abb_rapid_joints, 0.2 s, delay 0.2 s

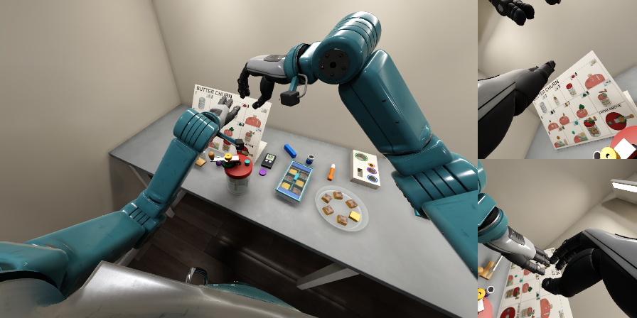R joints 75 13 -48 101 52 -72 16, 507 64 410, 31 29 -91, 52 74 42, 26, tips 16 26 125, 24 67 125, 7 67 125. L joints 34 12 -28 124 -9 -92 31, 528 148 282, 45 4 -89, -89 -7 -45, 30, tips 55 -104 74, 27 -143 97, 4 -153 102. Torso joints 428. Base. Head 12 47. Camera 111 15 605, 67 14 -73, 20 -98 0
T_ROB_R: MoveAbsJ [74.7,12.7,-48.1,101.4,51.8,-71.9,16.4], vmax, fine, tool0;
T_ROB_R: g_MoveTo 26.5;
T_ROB_R: Set_thumb [15.7,25.9,124.6];
T_ROB_R: Set_index [23.7,67.4,125.5];
T_ROB_R: Set_middle [6.6,67.3,125.0];
T_ROB_L: MoveAbsJ [34.0,11.7,-27.6,123.7,-8.9,-91.9,31.1], vmax, fine, tool0;
T_ROB_L: g_MoveTo 29.6;
T_ROB_L: Set_thumb [55.2,-103.8,74.2];
T_ROB_L: Set_index [26.7,-143.3,97.1];
T_ROB_L: Set_middle [3.9,-153.4,101.7];
Set_torso [428.3];
Set_base [0.0,0.0,0.0];
Set_head [11.5,47.0];

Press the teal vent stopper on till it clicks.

T_ROB_R: MoveAbsJ [75.2,12.8,-47.3,101.9,51.6,-71.5,16.5], vmax, fine, tool0;
T_ROB_R: g_MoveTo 26.1;
T_ROB_R: Set_thumb [15.5,26.1,124.6];
T_ROB_R: Set_index [23.5,66.9,125.3];
T_ROB_R: Set_middle [6.6,67.5,124.9];
T_ROB_L: MoveAbsJ [41.5,8.0,-45.5,109.0,-19.5,-92.6,50.5], vmax, fine, tool0;
T_ROB_L: g_MoveTo 29.8;
T_ROB_L: Set_index [26.8,-143.4,96.8];
T_ROB_L: Set_middle [3.9,-153.6,101.5];
Set_base [0.0,0.2,0.0];
Set_head [11.4,47.0];
